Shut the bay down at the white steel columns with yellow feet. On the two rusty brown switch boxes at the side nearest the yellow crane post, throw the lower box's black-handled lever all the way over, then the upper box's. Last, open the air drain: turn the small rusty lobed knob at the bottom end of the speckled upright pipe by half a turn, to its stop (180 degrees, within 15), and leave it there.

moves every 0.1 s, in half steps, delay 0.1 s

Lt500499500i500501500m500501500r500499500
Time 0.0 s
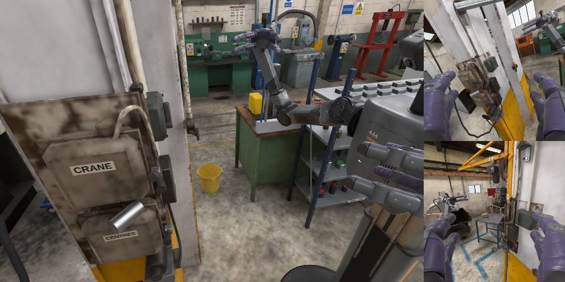C532 R539536482459507409409500541151t522413676i522587676m478587676r478413676e598631524 L557554314434507574570540559151t522588676i522412676m478412676r478588676e623653274

L491514502502498498500t500491500i500509500m500509500r500491500
L478534508505496493500t500488500i500512500m500512500r500488500
L463554513511494488500t500489500i500511500m500511500r500489500
L452570517513492484500t500493500i500511500m500511500r500489500
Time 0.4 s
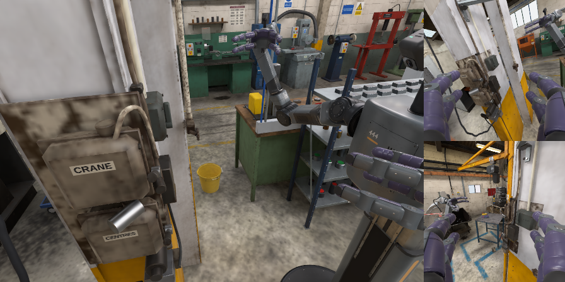C532 R539536482459507409409500541151t522413676i522587676m478587676r478413676e598631524 L554559315432507573570535562135t522577676i522423676m478423676r478577676e624655276

L447580520516488483500t500495500i500511500m500511500r500489500
L445582520518486479500t500495500i500511500m500511500r500489500
L447580520519486477500t500494500i500511500m500511500r500489500e536540546
L447578520519486477500t500493500i500511500m500511500r500489500
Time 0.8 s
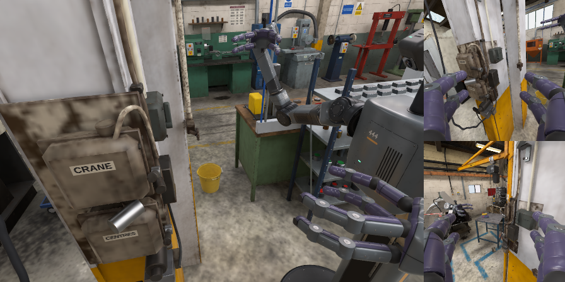C532 R539536482459507409409500541151t522413676i522587676m478587676r478413676e598631524 L541577319427508568568516571114t522569676i522436676m478436676r478564676e632666286

L445576520521484476500t500492500i500511500m500511500r500489500
L447572520521484476500t500491500i500512500m500512500r500488500
L447570520519486475500t500491500i500512500m500512500r500488500
L447568520519486475500t500491500i500512500m500512500r500488500e513516527
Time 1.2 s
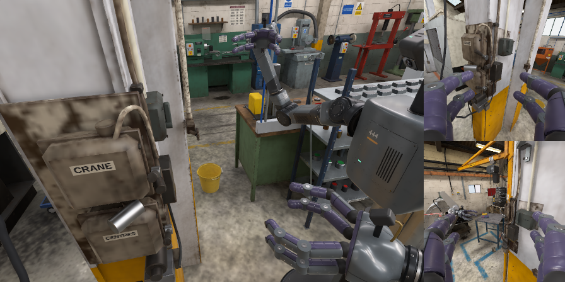C532 R539536482459507409409500541151t522413676i522587676m478587676r478413676e598631524 L529594324422511561560492579089t522558676i522450676m478450676r478550676e639673295

L447566520521484476500t500491500i500512500m500512500r500488500e508516530
L447564520521484476500t500490500i500505500m500505500r500495500e507512526
L445564522519484475500t500489500i500505500m500505500r500495500e501510525
L444564524519484475500t500488500i500504500m500504500r500496500e493510525
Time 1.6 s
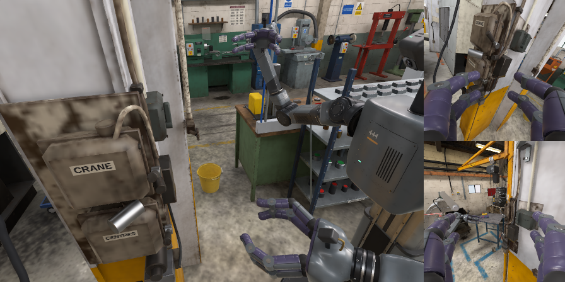C532 R539536482459507409409500541151t522413676i522587676m478587676r478413676e598631524 L517609328418517554548469582066t522546676i522462676m478462676r478538676e642676301

L440564525521484476500t500498499i500505499m500505499r500495499
L436564524521486476500t500491498i500517496m500517496r500483496
L434564526521486478500t500497499i500504499m500504499r500496499e474506530
L431562529519484477500t500489499i500510498m500510498r500490498e468506537
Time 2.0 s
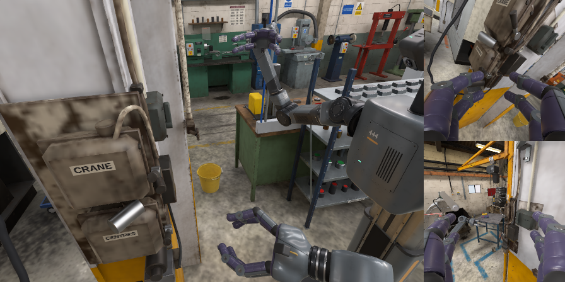C532 R539536482459507409409500541151t522413676i522587676m478587676r478413676e598631524 L503623333416524548531448580044t522536675i522473674m478473674r478527674e639678306

L428560533519486477500t500500501i500492502m500492502r500508502e460502537
L426556535516486479500e456500536
L422552536514488482500e452496536
L419546537511490488500e448492535
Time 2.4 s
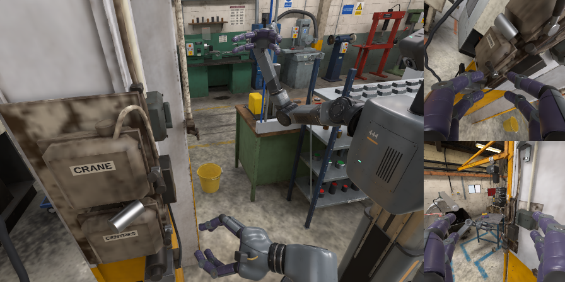C532 R539536482459507409409500541151t522413676i522587676m478587676r478413676e598631524 L487637340415531543513434574047t522534676i522468676m478468676r478532676e630679314

L428538535508494491500e454492530
L441528529i500499500m500499500r500501500e461490521
L460516519
L482504507
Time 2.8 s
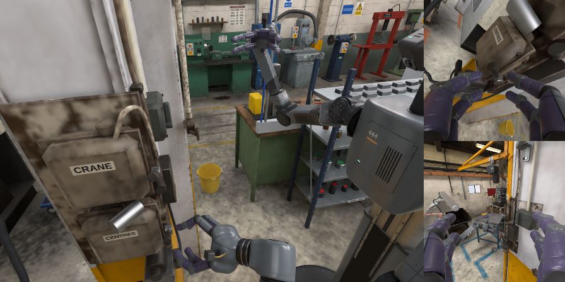C532 R539536482459507409409500541151t522413676i522587676m478587676r478413676e598631524 L472645348416534542507430571050t522534676i522466676m478466676r478534676e620677320

L496498501
hold
hold
L498500498
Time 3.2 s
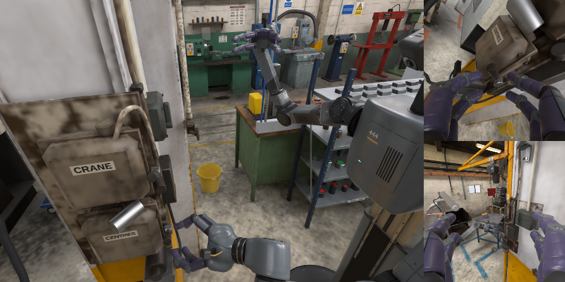C532 R539536482459507409409500541151t522413676i522587676m478587676r478413676e598631524 L471645348416533542507430571050t522534676i522466676m478466676r478534676e619676321

Lt500499500i500501500m500501500r500499500
L491504502t500491500i500509500m500509500r500491500
L478510510498498502500t500488500i500512500m500512500r500488500
L473512513t500488500i500512500m500512500r500488500
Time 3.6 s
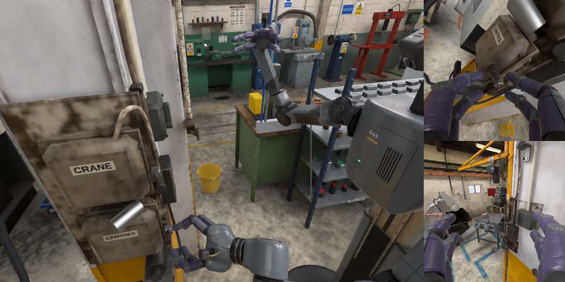C532 R539536482459507409409500541151t522413676i522587676m478587676r478413676e598631524 L469646348415533542507430571040t522529676i522470676m478470676r478530676e618676321

L477512512498500500500t500488500i500512500m500512500r500488500
L485508505t500495500i500505500m500505500r500495500
L493502503t500496498i500508497m500507497r500493497
Lt500489494i500520491m500517492r500483492
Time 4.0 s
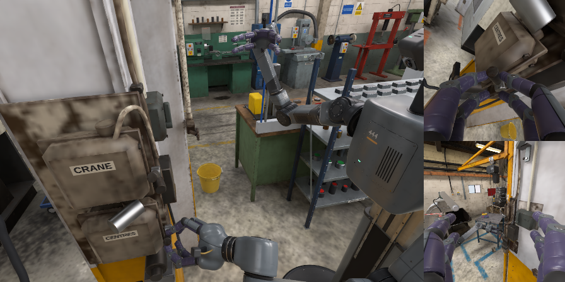C532 R539536482459507409409500541151t522413676i522587676m478587676r478413676e598631524 L464648350415534541507431572020t522518676i522479677m478482676r478518676e615675322

L498500500t500490495i500518492m500515493r500485493
Lt500492496i500514494m500506497r500494497
Lt500490496i500517493m500505498r500495498
L500498500502500500500t500487495i500520491m500508496r500492496
Lt500485493i500524489m500512494r500488494
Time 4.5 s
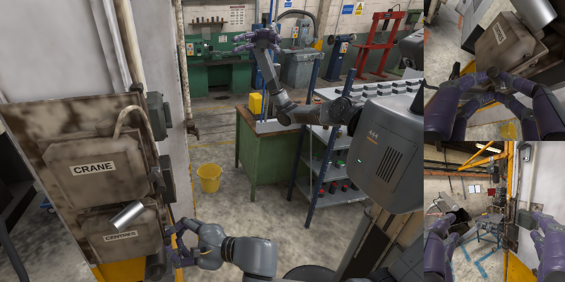C532 R539536482459507409409500541151t522413676i522587676m478587676r478413676e598631524 L464648350415534541507431572018t522518675i522481675m478492671r478508671e615675322

L500494502494500499500t500483492i500527487m500514492r500486492
L500486508486500497500t500481491i500530485m500517491r500483491e486494499
L499476516478500498500
L497468524472500497500
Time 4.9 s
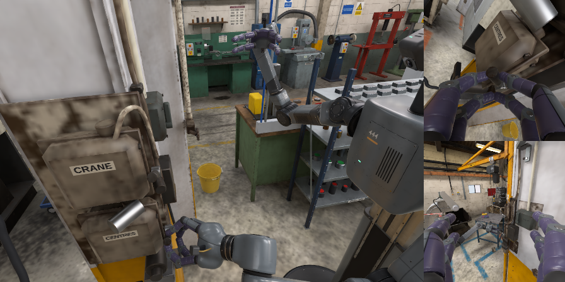C532 R539536481459507409409500541151t522413676i522587676m478587676r478413676e598631524 L464648351416537540506433574017t522516674i522480675m478493670r478507670e614674322

L496462532468500496500t500485494
L494462540464502495500
L494470544464502495500i500534484e447460467
R499502504 L493478546464502495500e447452457
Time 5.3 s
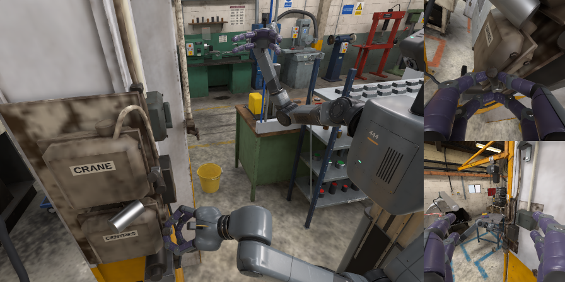C532 R539535481459507409409500541151t522413676i522587676m478587676r478413676e598631524 L463643355417548529503452587016t522515674i522479675m478493670r478507670e605669319

L493486546465502493500e448448461
L493492548467504494500t500485492i500531486e448446472
L494498550469504494500e449446478
L494504550469502494500e452446483
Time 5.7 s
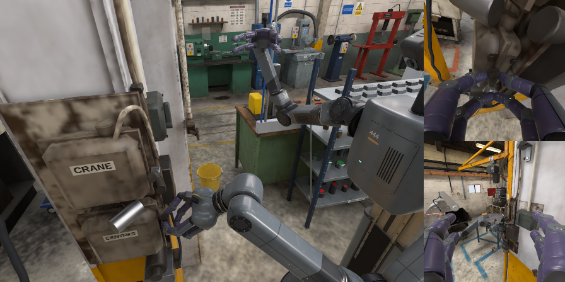C532 R539535480459507409409500541151t522413676i522587676m478587676r478413676e598631524 L462640361420558515501476597016t521515674i522480674m478493670r478507670e595658310

L496508544475502493500e459452490
L497510534481502494500e472466497
R501500504 L499510524489504496500e484480499
Lt502484492
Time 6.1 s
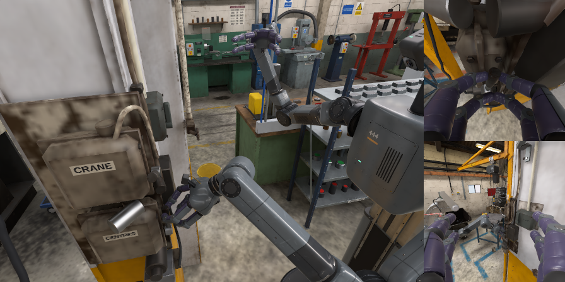C532 R539536481459507409409500541151t522413676i522587676m478587676r478413676e598631524 L460640367422563502499496600017t521515674i522479673m478493670r478507670e586648307

hold
R496502509 L500510520
Li500531488m500515492r500485492
L499506514t500493497i500516496m500508497r500492497
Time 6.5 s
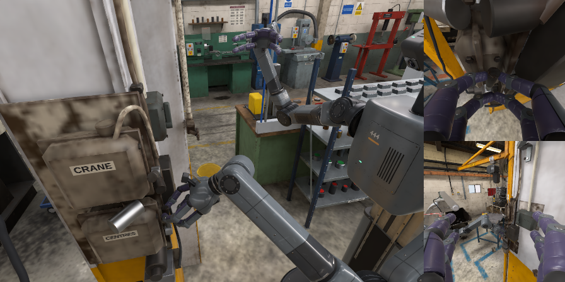C532 R539535481459507409409500541151t522413676i522587676m478587676r478413676e598631524 L461640367422563501500498600017t522514673i522479674m478493670r478507670e585647307

L501504504t500501500i500501500m500500501r500500501e501492486
L502502498t500502500i500499500m500499500r500501500e500488478
L503502496t500503500i500498500m500498500r500502500e500486478
R500500502 L515492497t500504500i500498499m500497499r500503499e500480469
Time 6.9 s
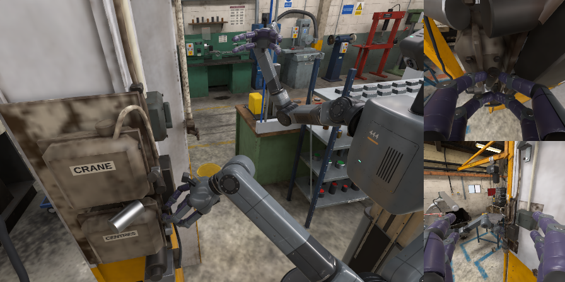C532 R539535481459507409409500542151t522413676i522587676m478587676r478413676e598631524 L461640367423563502501498600021t521516674i522476675m478492671r478508671e585646304

L534480494504500501500t500506501i500497500m500491502r500509502e501468451
L551460491512500502500t500506501i500495501m500488503r500512503e510466439
R503498496 L560442485520500502500t500505502i500497502m500488504r500512504e521482445
L559432479528500503500i500501501m500491503r500509503
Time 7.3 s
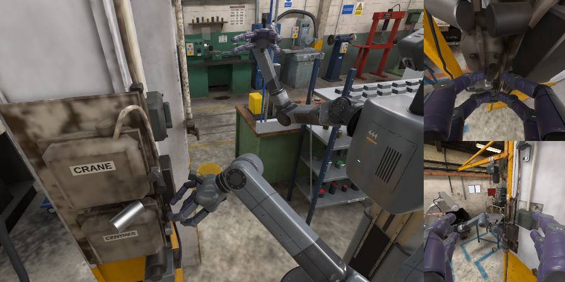C532 R539536482459507409409500541151t522413676i522587676m478587676r478413676e598631524 L467635367422562505501494600031t521522675i522472675m478484673r478516673e586640294

L552430473532502504500t501502501
L541428469534502504500m500497501r500503501
L529430465534500504500
L521430463534500504500t500501500e528516483
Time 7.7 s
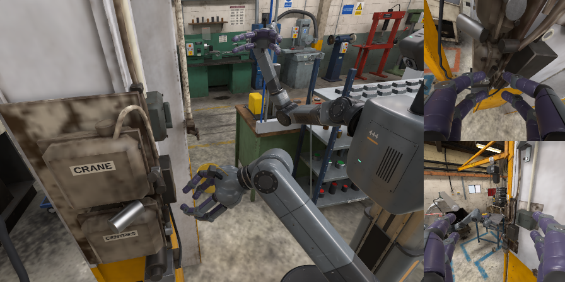C532 R539536482459507409409500541151t522413676i522587676m478587676r478413676e598631524 L479620362420556519502471596033t522526676i522473676m478475675r478525675e594641285

L517428463533500506500
L510426461533500506500
L502424458533500506500r500501500
L483424460531500506500m500499500
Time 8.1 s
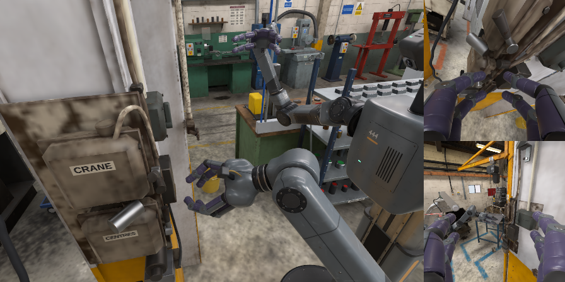C532 R539536482459507409409500541151t522413676i522587676m478587676r478413676e598631524 L483603354417546532504448585034t522526676i522473676m478474676r478526676e599643282

L462426466529500506500e478498520
L444446483522500504500
L432476503512500502500
L436496516
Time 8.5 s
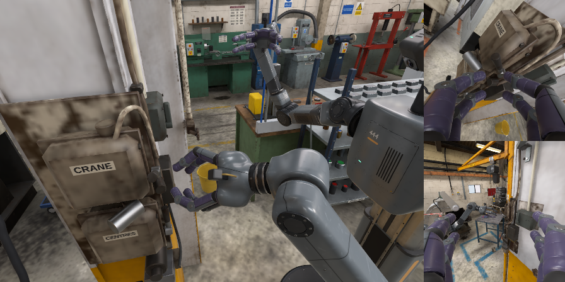C532 R539535481459507409409500541151t522413676i522587676m478587676r478413676e598631524 L476588347416535541507431573034t522526676i522473676m478474676r478526676e595642285

L454506518
L473506511
L489504504
L498502502
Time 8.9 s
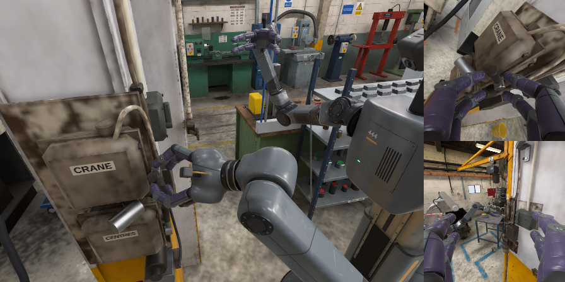C532 R539536482459507409409500541151t522413676i522587676m478587676r478413676e598631524 L465588351416534542507430571034t522526676i522473676m478474676r478526676e589639289

hold
hold
hold
Lt500499500
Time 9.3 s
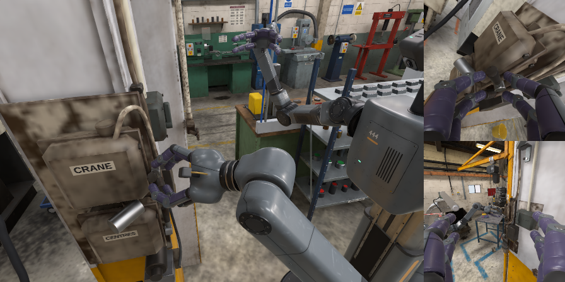C532 R539536482459507409409500541151t522413676i522587676m478587676r478413676e598631524 L464588351415534541507430571034t522526676i522473676m478474676r478526676e589639290

L500500498t500490500i500508500m500509500r500491500
L501500496t500488500i500511500m500512500r500488500
L501500496500498502500t500489500i500511500m500512500r500488500
Lt500500499i500499500m500505500r500495500
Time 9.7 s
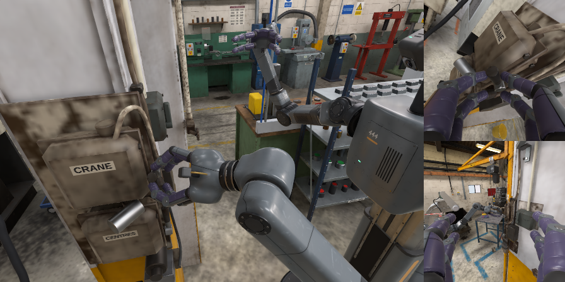C532 R539536482459507409409500541151t522413676i522587676m478587676r478413676e598631524 L464588351415534541507430571021t522519676i522479676m478480676r478520676e589639290

L500502500500500500500t500494497i500507497m500504498r500496498
L500500500t500485494i500519492m500514493r500486493
L499492504492500498500t500478491i500529487m500524488r500476488
L500484508484500497500t500475488i500534483m500526486r500474486
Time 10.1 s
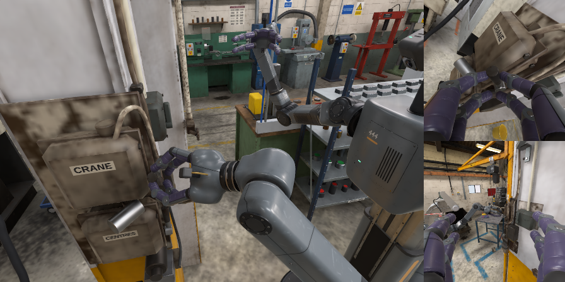C532 R539536482459507409409500541151t522413676i522587676m478587676r478413676e598631524 L464588351415533541507431572018t522517676i522480676m478490673r478510673e590640290

L499474516476500495500t500477489i500535483m500522488r500478488e468456508
L495466526470500496500t500480490i500534484m500520489r500480489
L496462534466500497500t500483492i500535485m500519490r500481490
L494466540464502495500
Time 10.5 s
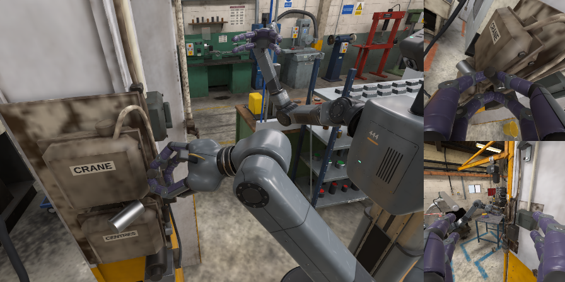C532 R539535481459507409409500541151t522413676i522587676m478587676r478413676e598631524 L464586353417543534504442582017t522513675i522477676m478493672r478507672e584631290

R499502506 L494474542464502495500t500484493i500533486m500518491r500482491
L493482546464502495500
L493488548464502495500m500517491r500483491
L492494551467502494500t500485493i500532486
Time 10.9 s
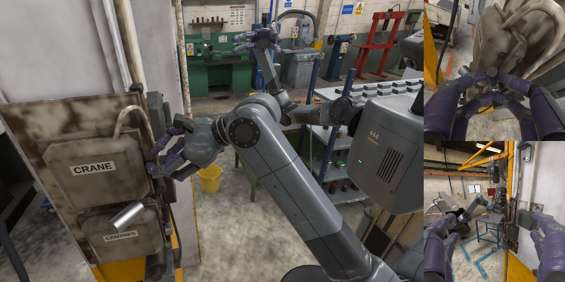C532 R539535481459507409409500541151t522413676i522587676m478587676r478413676e598631524 L463581358419554521501466594016t522513675i522478676m478493672r478507672e576617294

L492500551469502494500i500531487m500516492r500484492
L492504551471504494500e478464539
L494508544474504495500t501486494i500530488
L496510534482502497500m500515492r500485492
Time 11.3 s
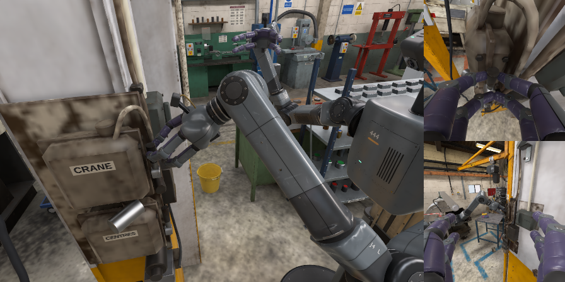C532 R539535481459507409409500541151t522413676i522587676m478587676r478413676e598631524 L461580365421561507500489599016t521514675i522478676m478493672r478507672e570606301

L498508520493502497500t502485493m500515493r500485493
Lt502487494i499530489m500514493r500486493
Li499529489
hold
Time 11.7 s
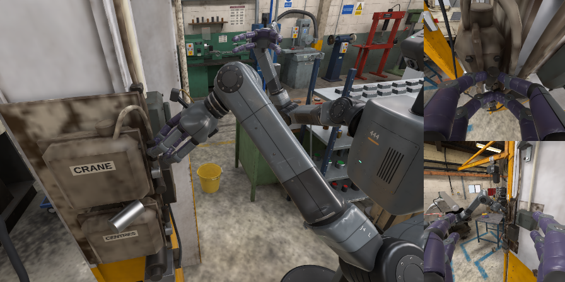C532 R539535480459507409409500541151t522413676i522587676m478587676r478413676e598631524 L461580367422563501500498600016t521513676i522478675m478493672r478507672e569602304

R496506509t500504500i500496500m500496500r500504500 Lt501491496i499522493m500510496r500490496
R490522508495504493500t500512500i500488500m500488500r500512500 L500506508t500497499i500508498m500503499r500496499
R482542507490510486500 L500504500t500501500i500500501m500499500r500501500
R474560507486514477500t500509499i500489499m500489499r500511499 L501502496t500502500i500498500m500498500r500502500
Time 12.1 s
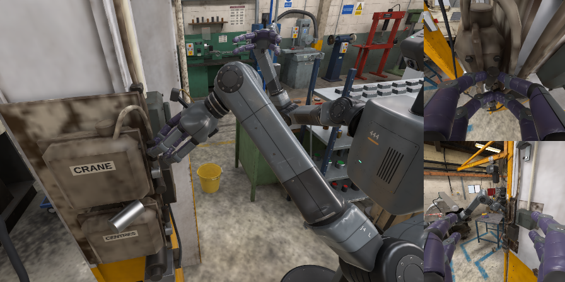C532 R538537481458507410410502543144t522418676i522581676m478581676r478419676e598633523 L461580367422563502500497600018t521514676i522477676m478493673r478507673e569602303

R470572506481518470500t500506500i500489500m500489500r500511500 L505498493t500503500i500497500m500497500r500503500
R469580502476522467500t500505500i500489500m500489500r500511500 L524488492502500500500t500504500i500497500m500496500r500504500
R468580498472522464500t500506500i500488500m500488500r500512500 L547474489t500513500i500489500m500485502r500515502
R470580496469524461500t500507500i500489500m500489500r500511500 L573470481504498503500t501520500i500482500m500476503r500525503
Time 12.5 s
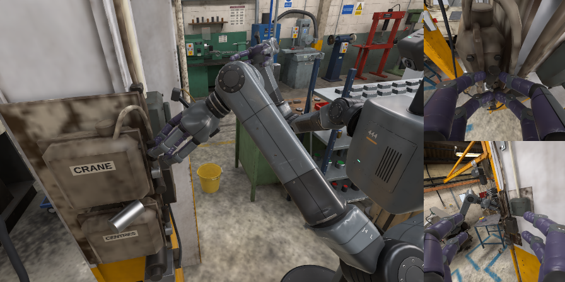C532 R531553483447504416420528552118t522429676i522567676m478567676r478433676e603647516 L463579367423563502501497600025t521518676i522474676m478489673r478511673e570603301

R470580498467526461500t500508500i500488500m500488500r500512500 L592472477506498503500t501525500i500476500m500470503r500530503e525494446
R470580498463526460500t500509500i500488500m500488500r500512500 L601484475506498503500t501525499i500474499m500469501r500531501e533498435
R471578501461526462500t500509500i500488500m500488500r500512500 L601494473506496503500t500519499m500477500r500523500e534512441
R467578500458526463500t500509500i500488500m500488500r500512500 L599506470504496503500i500492500m500486500e535524448
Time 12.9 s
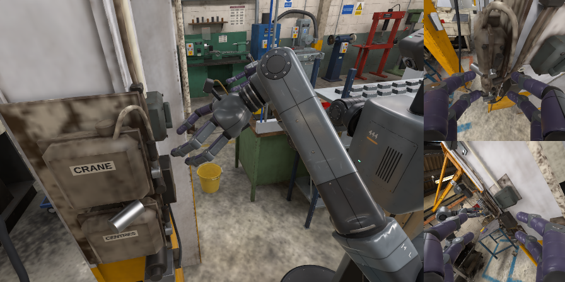C532 R523571482432502426444564553094t522439676i522552676m478552676r478448676e614662506 L482573362420560503499494600078t522546676i522449677m478458676r478542676e575603290

R466578497456526465500t500509500i500488500m500488500r500512500 L596512468504498501500t500504500i500501500m500494500r500506500e539524448
R466580497455524467500t500509500i500490500m500490500r500510500 L592516465504498501500e546510444
R466578496453524470500t500512500i500495500m500495500r500505500 L588518466504496501500e553498435
R464576495452526472500t500512500i500497500m500497500r500503500 L573518471504498501500e546500452
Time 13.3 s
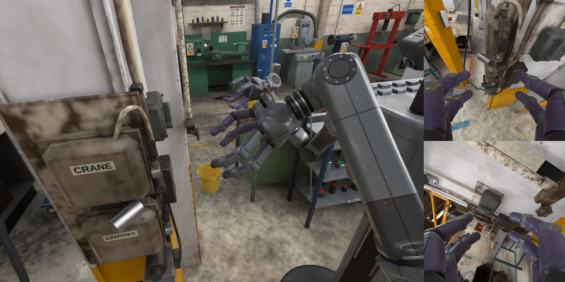C532 R515589483420500440475590534068t522451676i522538676m478538676r478462676e627672493 L503575356418557504498490599095t522556676i522443676m478444676r478556676e585607278

R462578495452526472500t500503500 L553514480e530510473
R458580496452524474500t500505499i500489498m500489498r500511498 L526508491e512506490
R456578496453522479500t500504500i500499500m500499500r500501500 Le503500496
R452578497455522481500t500506499i500494499m500494499r500506499
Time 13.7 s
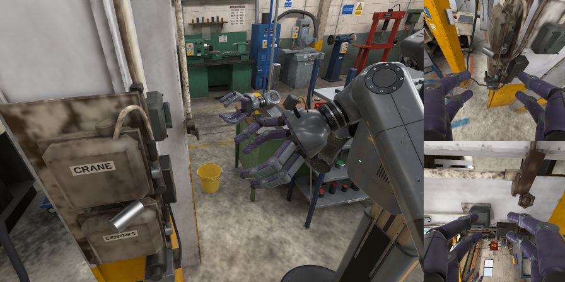C532 R507606482410499457499600501054t522460676i522533676m478533676r478467676e637678479 L516578351417556504497488599094t522556676i522443676m478444676r478556676e593608270

R450574494456522483500t500503501i500504501m500504501r500496501
R447568490460520486500t500501500
R443562487465516489500
R443548489473514493500i500502500m500502500r500498500
